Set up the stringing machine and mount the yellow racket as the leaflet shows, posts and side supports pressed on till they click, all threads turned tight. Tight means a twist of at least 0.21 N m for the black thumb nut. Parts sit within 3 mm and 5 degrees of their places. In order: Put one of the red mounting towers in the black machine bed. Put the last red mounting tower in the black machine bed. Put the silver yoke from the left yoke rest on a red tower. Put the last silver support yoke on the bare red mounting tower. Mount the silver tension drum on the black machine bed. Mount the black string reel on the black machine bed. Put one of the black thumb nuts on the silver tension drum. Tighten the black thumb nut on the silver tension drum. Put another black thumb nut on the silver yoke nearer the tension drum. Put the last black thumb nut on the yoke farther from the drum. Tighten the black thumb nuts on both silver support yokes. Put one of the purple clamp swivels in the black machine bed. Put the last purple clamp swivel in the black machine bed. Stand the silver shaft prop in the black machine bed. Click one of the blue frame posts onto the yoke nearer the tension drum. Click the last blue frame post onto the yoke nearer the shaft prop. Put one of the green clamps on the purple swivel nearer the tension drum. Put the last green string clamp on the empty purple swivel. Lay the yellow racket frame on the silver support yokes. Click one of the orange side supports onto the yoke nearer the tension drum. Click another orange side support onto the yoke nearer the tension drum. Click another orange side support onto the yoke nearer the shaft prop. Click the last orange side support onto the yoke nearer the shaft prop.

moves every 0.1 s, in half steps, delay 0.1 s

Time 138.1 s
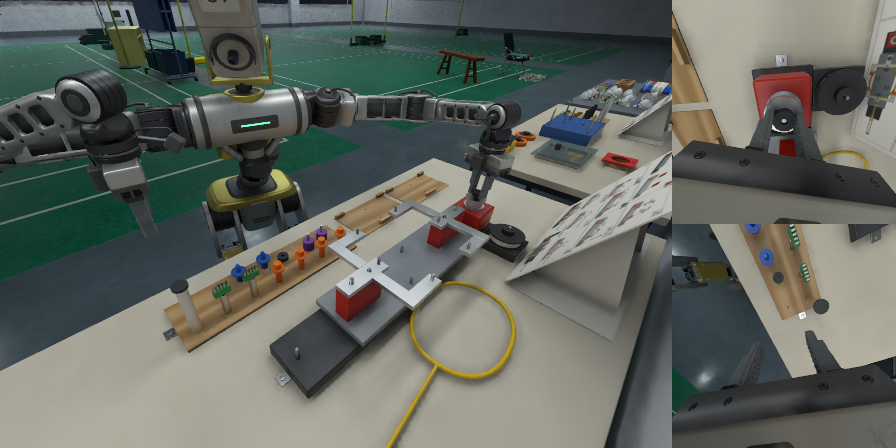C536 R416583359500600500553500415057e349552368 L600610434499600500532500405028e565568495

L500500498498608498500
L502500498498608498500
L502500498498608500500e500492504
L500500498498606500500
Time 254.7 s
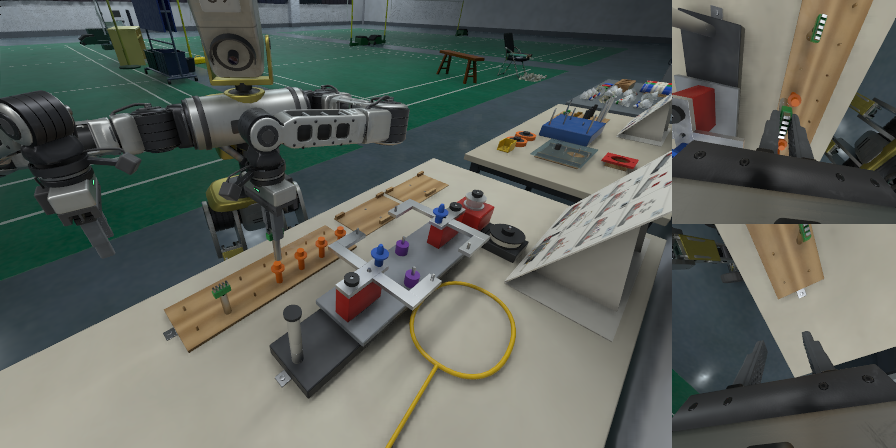C536 R400589351501600500553500415049e338559378 L474597373500600499432501573013e532553415

L596470531
L596470531
L596470529e560472567
L596468529e554470569
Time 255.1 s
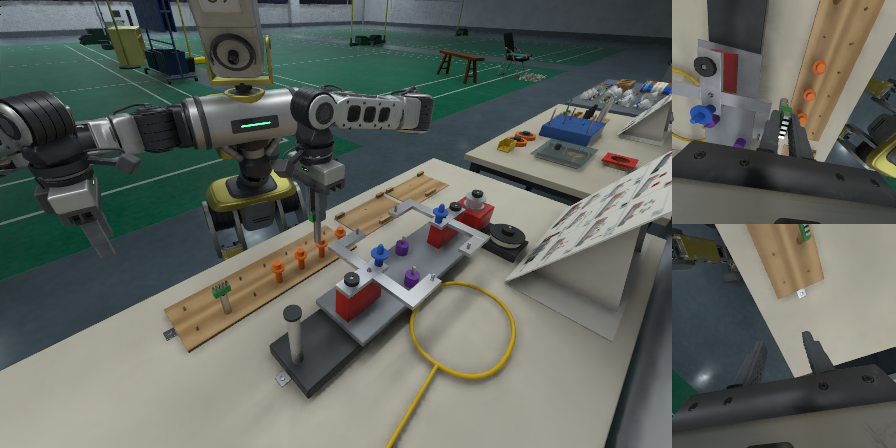C536 R400589351501600500553500415049e338559378 L493591379500600500432500573013e544552425

L596468529e548484568
L596470529e540476570
L596470529e536478572
L596468529e529490565
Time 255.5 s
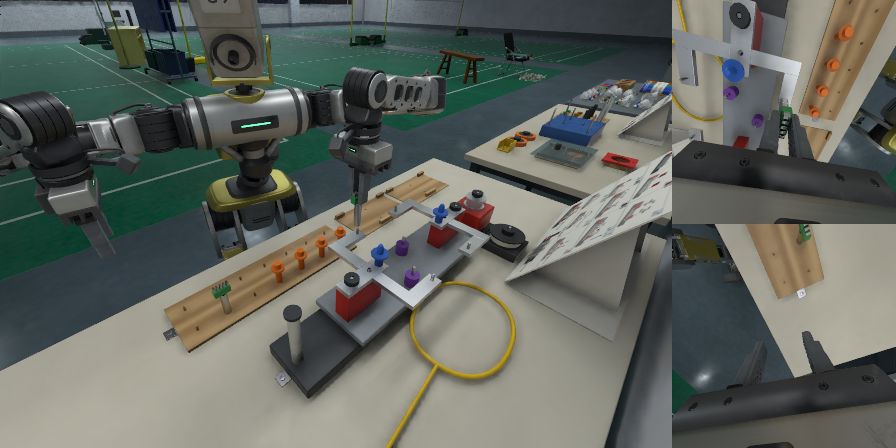C536 R400589351501600500553500415049e338559378 L515584386500600500432500573013e555546441

L596476529e526488567
L596488529e521492563
L585514526e521514553
L559556519e518530539
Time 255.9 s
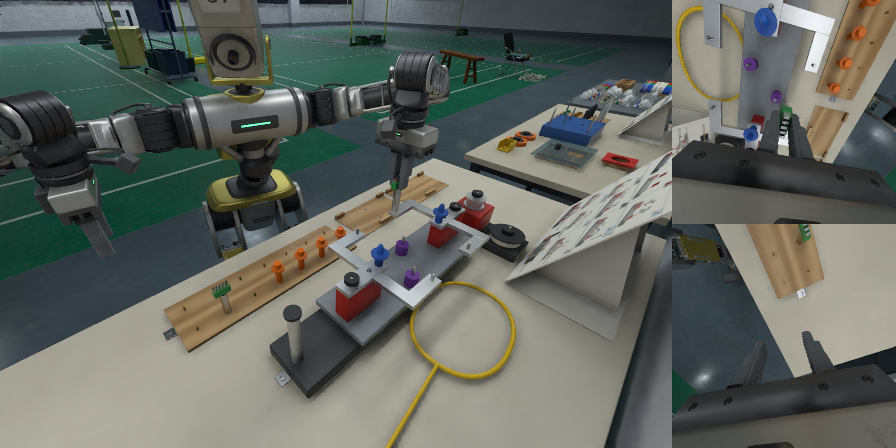C536 R400589351501600500553500415049e338559378 L538582393500600500432500573013e562545458

L532580508
L512574503
L502552502
L498528500
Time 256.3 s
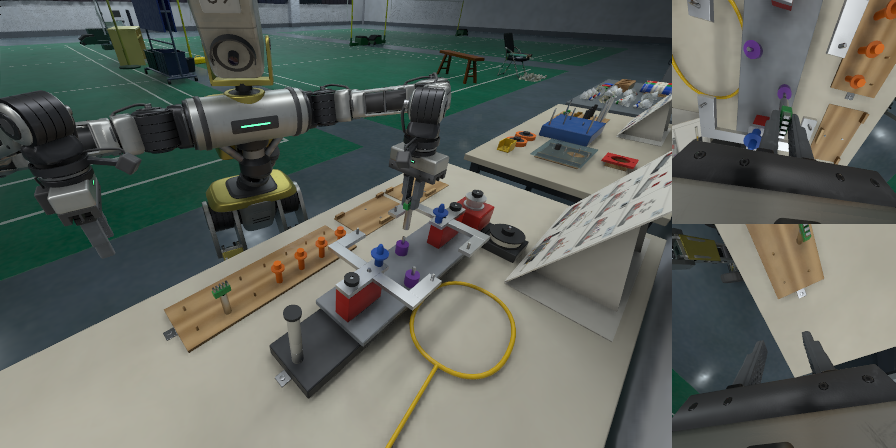C536 R400589351501600500553500415049e338559378 L542597394500600500432500573013e564551462

L500510500
hold
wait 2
L500502498
L500506498
